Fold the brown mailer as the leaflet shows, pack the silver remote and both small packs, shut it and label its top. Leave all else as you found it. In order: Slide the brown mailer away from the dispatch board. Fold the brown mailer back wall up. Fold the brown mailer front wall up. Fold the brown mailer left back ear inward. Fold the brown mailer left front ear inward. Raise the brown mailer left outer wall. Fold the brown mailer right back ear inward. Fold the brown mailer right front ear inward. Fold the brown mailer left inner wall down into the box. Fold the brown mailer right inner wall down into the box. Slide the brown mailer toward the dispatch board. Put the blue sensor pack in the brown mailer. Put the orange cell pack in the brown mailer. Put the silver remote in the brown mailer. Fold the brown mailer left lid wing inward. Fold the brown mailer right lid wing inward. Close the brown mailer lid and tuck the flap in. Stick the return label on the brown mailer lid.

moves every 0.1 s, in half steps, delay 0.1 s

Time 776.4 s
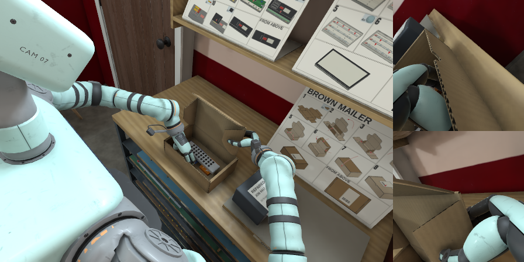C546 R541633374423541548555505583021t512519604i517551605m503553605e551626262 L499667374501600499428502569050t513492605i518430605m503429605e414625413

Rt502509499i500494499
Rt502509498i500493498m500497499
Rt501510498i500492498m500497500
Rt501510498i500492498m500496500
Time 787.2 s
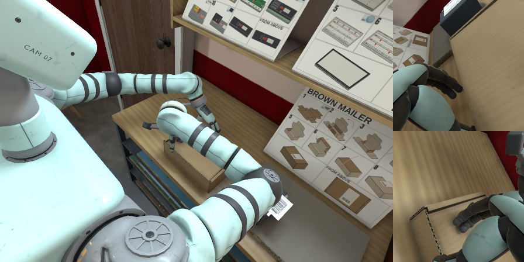C546 R493648377495599484530517594047t515508604i518569606m503568605e545608313 L521655400501600490418507557055t513495605i518427605m503427605e430615415

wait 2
R497476494t498506500i500495500m500495500 L506490508
R497448492t498511500 L511480517
R501436487500504500500t498505500m500495500 L509476520
R511440477500512500500t499504500i500494499m500495500 L504478518
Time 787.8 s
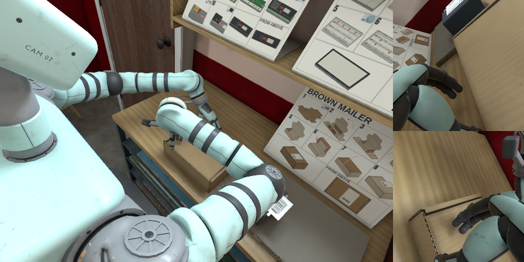C546 R493643376495598483530517594040t513512605i518565606m503565605e545604314 L522654402501600490418507557055t513495605i518427605m503427605e432614415

R535460453500528500500t500499500i500498500m501500500 L500480514499496499500
R558480433499546499500t501509498i500493498m500498499 L493484510499492499500
R569488422499554499500t500501500i500498500m500499500e543454442 L489486506500492500500
R570490420499556499500t500505499i500496499m500498499e541456436 L487486507500494500500
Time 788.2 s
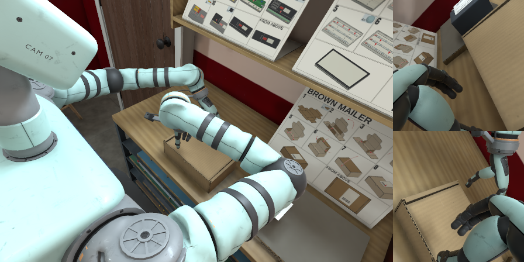C546 R500635367491599485549517586032t513516604i518561605m504562605e552592309 L522650406502599489417508555055t513495605i518427605m503427605e431612416

R572492422499556499500t501514497i500490498m500494499 L486486509499492499500
R572492422499554499500t500502500i500499500m500499500 L486486509497492500500
R570490420499554499500t501510498i500495499m500497500 L486484509497492500500
R570490420499556499500t499492502i500507502m500502501e521458422 L487484507499492499500
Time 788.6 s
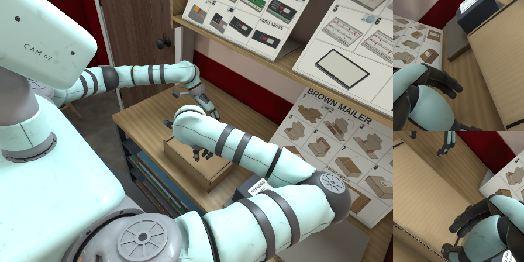C546 R518633348486599491582517555017t513526603i518554604m503558604e562579289 L519647408503599488413508549055t513495605i518427605m503427605e426611418

R572492422497556500500e514466421 L486486506499492499500
R572492422497556500500e508470418 L484486507497492500500
R570492423499556499500i500502500e502454415 L484488507497494500500
R570494426499556499500e487414431 L483488506500494500500e492498503
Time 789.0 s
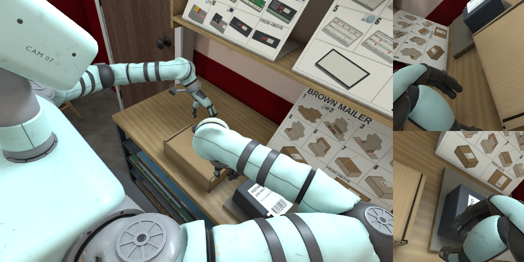C546 R531631333483599497596517521026t513520604i518559606m503559605e564573275 L517645410504599487411510544055t513495605i518427605m503427605e423610420

R569496439497554497500e473384456 L482488504500492500500e483496506
R569498453499556499500e462380485 L477488506500494500500
R569502470499556499500e459394516 L465486507506498506500
R572504484499556499500e459412544 L452482509511502511500
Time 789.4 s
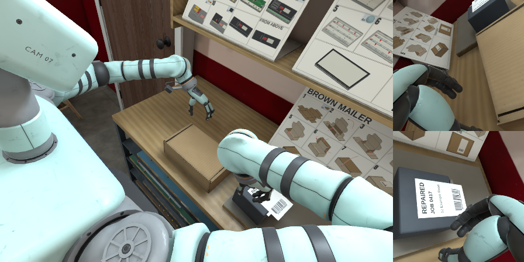C546 R547632320483599503596517480028t512519605i518559605m503559605e559552263 L513643411505599487409510540055t513495605i518427605m503427605e418609421

R575508498499556499500e466436562 L445484505514504511500
R578510509499556496500e476464572 L442486502516504513500
R575514515499554496500e486488571 L441488500514504514500
R569514515500550497500e495506562 L445490499513504513500
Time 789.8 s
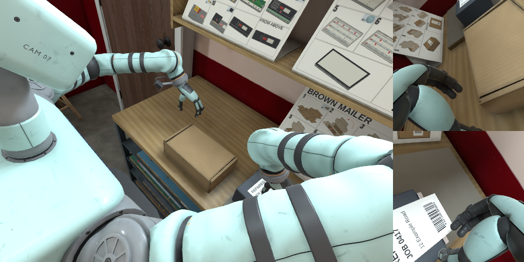C546 R563634320486599509579517441028t512519605i518559605m503559605e552538274 L501640413497600498409498542055t513495605i518427605m503427605e410603424

R541506510500532497500e499508538 L465492499509502508500
R513500501e499504516
hold
hold
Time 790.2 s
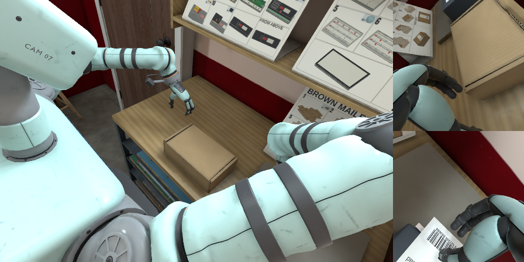C546 R573636323490599512563516424028t512519605i518559605m503559605e551538282 L494639413491599504410490543055t513495605i518427605m503427605e405600425

hold
hold
hold
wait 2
R506514483504498504500e517520477
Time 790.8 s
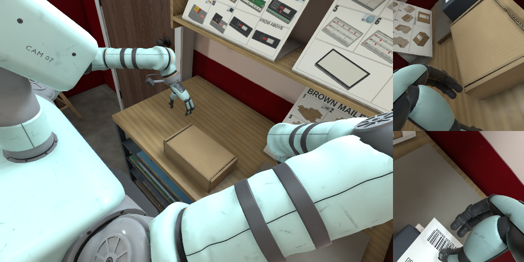C546 R573636323490599512563516424028t512519605i518559605m503559605e551538282 L494639413490599504410489543055t513495605i518427605m503427605e406600425

R511530472511498508500e531540449
R514532474517498514500e532548436
R510528482520500517500e526548436
R503522491521500515500e518538448 L499496499
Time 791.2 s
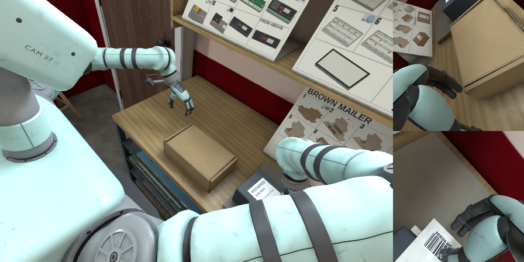C546 R575643319480595523562530427028t512519605i518559605m503559605e558547269 L494638413490599504410489543055t513495605i518427605m503427605e405599425

R496516501520500514500
R490506510514500511500
R487498513509500508500
R489490509 L497498500
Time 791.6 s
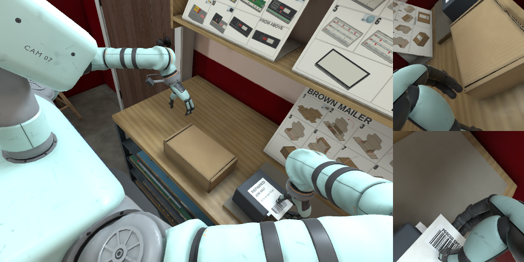C546 R574646320473591532559542431028t512519605i518559605m503559605e559551264 L494638413490599504410489543055t513495605i518427605m503427605e405599425

R493484504
R493480504
R493482504
R496488501
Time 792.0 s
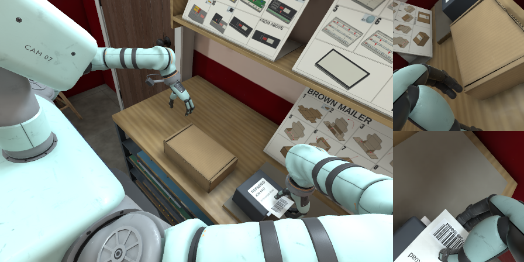C546 R572643322472590533558544431028t512519605i518559605m503559605e559550264 L494639413490599504410489543055t513495605i518427605m503427605e405599425

hold
hold
hold
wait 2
R497496500
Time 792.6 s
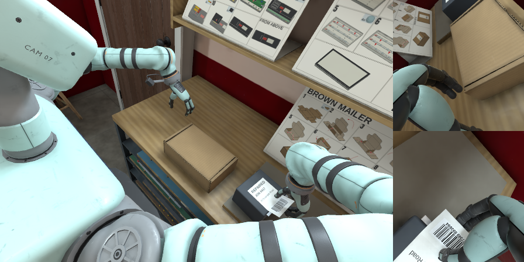C546 R572642322472590533558544431028t512519605i518559605m503559605e558549264 L494639413490599504410489543055t513495605i518427605m503427605e405599425

hold
hold
hold
Rt500506500i500495500m500495500
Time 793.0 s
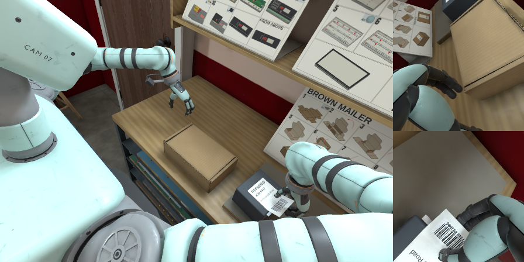C546 R572642322472590533558543431028t512519605i518559605m503559605e558549264 L494639413490599504410489543055t513495605i518427605m503427605e405599425

hold
Rt500506500i500495500m500495500
Rt500505500i500495500m500495500
Rt500505500i500495500m500495500
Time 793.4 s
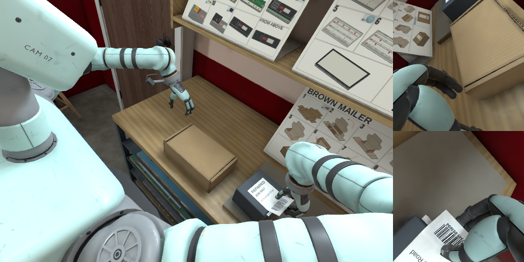C546 R572642322472590533558543431017t513525605i518554605m503554605e558549264 L494639413490599504410489543055t513495605i518427605m503427605e405599425

Rt500505500i500495500m500495500
Rt500505500i500495500m500495500
Rt500505500i500495500m500495500
Rt500505500i500494500m500495500
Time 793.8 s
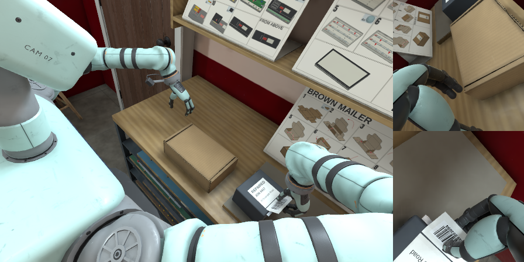C546 R572642322472590533558543431006t513530605i518549606m503548605e558549264 L494639413490599504410489543055t513495605i518427605m503427605e405599425

Rt500505500i500494500m500495500
Rt500502499i500498499m500499499
Rt501507498i499496498m500498499
Rt501512495i499493496m500497498
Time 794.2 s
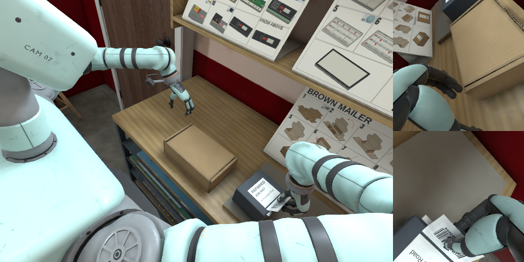C546 R572642322472590533558544431000t513533605i518544606m503545605e558549264 L494639413490599504410489543055t513495605i518427605m503427605e405599425

Rt502515494i499493496m500496498
hold
R490496504t501514495i499491496m501495498
R480492514t501513495
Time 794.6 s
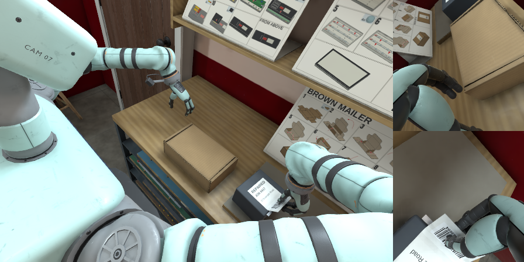C546 R572642323472590533558543431000t513536604i517544605m503544605e558549265 L494639413490599504410489543055t513495605i518427605m503427605e405599425

R472482526500494500500
R465470533500482500500i500490496
R465460533500472497500
R466454529499466496500
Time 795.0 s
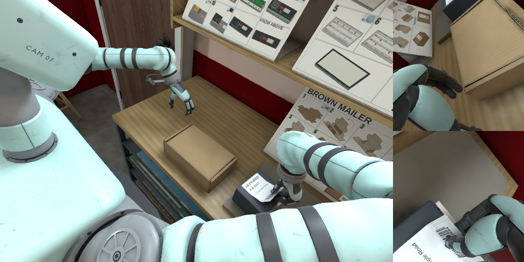C546 R566637328469590530565543437000t513536604i517544605m504544605e557547268 L494639413490599504410489543055t513495605i518427605m503427605e405599425

R469458520497456497500
R472466509499448499500
R473470502501442499500
R475472497500440497500
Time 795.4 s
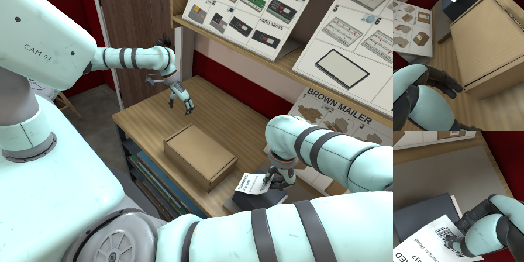C546 R559629332463591517584541463000t513535604i517544605m504544605e556543268 L493639413490599504410490543055t513495605i518427605m503427605e405599425

R472472497500440497500
R470472499499440499500
R470474502499442499500
R472476506501442499500
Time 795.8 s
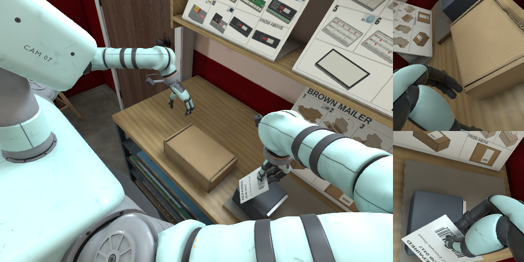C546 R553624331462592498592538505000t513536604i517544605m504544605e555543263 L493639413490599504410489543055t513495605i518427605m503427605e405599425

R473480510500440500500
R477482511500440503500
R480486514501442507500
R485488516501442510500i499491497m500494497
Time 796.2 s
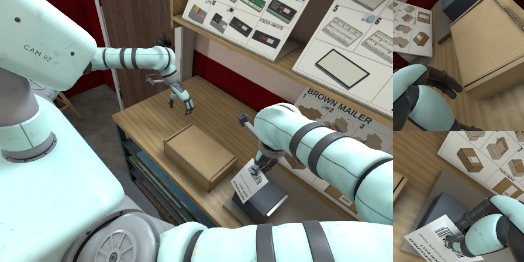C546 R548620333466592482580539545000t513536604i517544605m504544605e556544260 L493639413490599504410489543055t513495605i518427605m503427605e405599425

R486490514501442513500
R486492514501442513500
R486492517501442513500
R487494518500442514500
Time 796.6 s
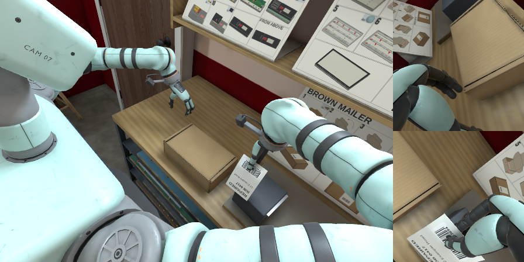C546 R545618337470589465544545578000t513535604i517544606m504543605e558548262 L494639413490599504410489543055t513495605i518427605m503427605e405599425

R486494520499442513500
R487494521500442511500e507514538
R486496523501442513500e507518541
R485496521501442513500e507522541
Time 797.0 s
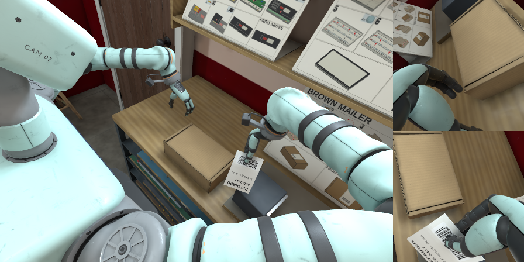C546 R543617341478586455507548587000t513535604i517544606m504543605e559551268 L494639413490599504410489543055t513495605i518427605m503427605e405599425

R489496514501454510500e504518538
R494496506
R497498500501496501500
R499498496
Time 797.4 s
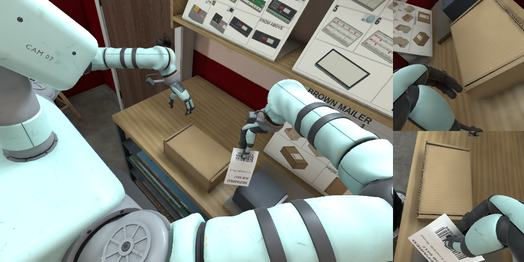C546 R542617344486586450481547586000t513535604i517544606m504543605e560554274 L494639413490599504410489543055t513495605i518427605m503427605e405599425

hold
R494498503500488503500t500512495i500491496
R487498513500464508500
R485498518500446511500
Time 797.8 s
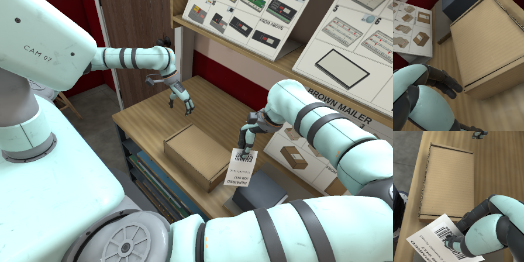C546 R541617345489585449469546583000t513535604i517543605m504543605e561556277 L493638413490599504410489543055t513495605i518427605m503427605e405599425

R482500518500442511500
R479500519500442511500
R479500516500442511500
R475502514503442506500 L501496493
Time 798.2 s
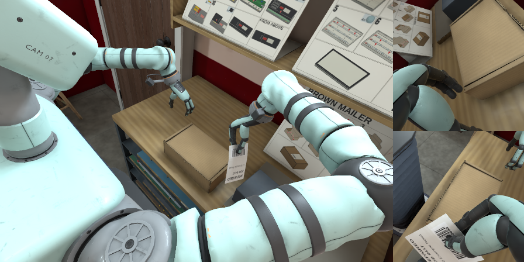C546 R537618349505585448432541560000t513535604i517543605m504543605e560561288 L494639413490599504410489543055t513495605i518427605m503427605e405599425

R472504514508444494500 L507496482501496501500
R470504513511444486500 L510496476501492501500
R469506512513444484500 L511494474501492501500
R468508510514444486500e489500528 L513496473501492501500
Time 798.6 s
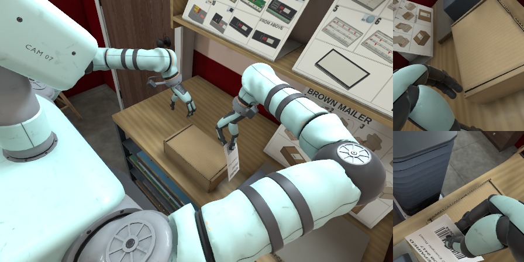C546 R532619353532587462415544529000t513535604i517543605m504543605e558563296 L496638409489599505408488539055t513495605i518427605m503427605e408599425

R466510509514444486500e490502524 L514496474500492500500
R465510507514444483500 L514494474500492500500
R463512506514446483500 L513496476501492501500
R465514504513446484500 L511496474500494503500
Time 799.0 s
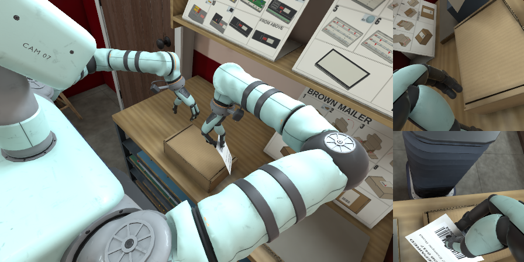C546 R525622356553584490415553497000t513535604i517543605m504543605e556563301 L499638404488599505406487533055t513495605i518427605m503427605e412599425

R466514506514444486500 L513494473500494503500
R466514506514444486500 L514496474501492501500
R466514503513444484500 L514496474500492500500
R467514502513444484500 L511494474500492500500
